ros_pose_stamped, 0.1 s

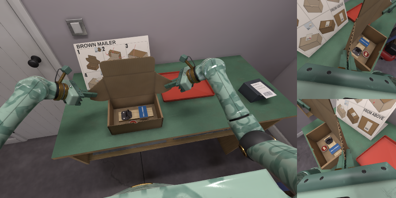R 532 -171 181, 35 66 -67, 89 -46 1, 2. L 524 175 186, 39 -63 -67, -86 -52 -1, 2. Base. Camera 102 -11 635, 62 -10 -78, -15 -99 0
right_pose: {position: {x: 0.5321, y: -0.1712, z: 0.1815}, orientation: {x: -0.779, y: -0.478, z: -0.350, w: 0.206}}
right_gripper: {position: 0.0021}
left_pose: {position: {x: 0.5243, y: 0.1752, z: 0.1860}, orientation: {x: 0.795, y: -0.451, z: 0.355, w: 0.197}}
left_gripper: {position: 0.0021}
base: {forward: 0.0000, left: 0.0000, turn_left: 0.000}

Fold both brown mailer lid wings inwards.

right_pose: {position: {x: 0.5233, y: -0.1640, z: 0.1820}, orientation: {x: -0.811, y: -0.417, z: -0.367, w: 0.183}}
right_gripper: {position: 0.0005}
left_pose: {position: {x: 0.5158, y: 0.1688, z: 0.1855}, orientation: {x: 0.826, y: -0.390, z: 0.366, w: 0.177}}
left_gripper: {position: 0.0000}
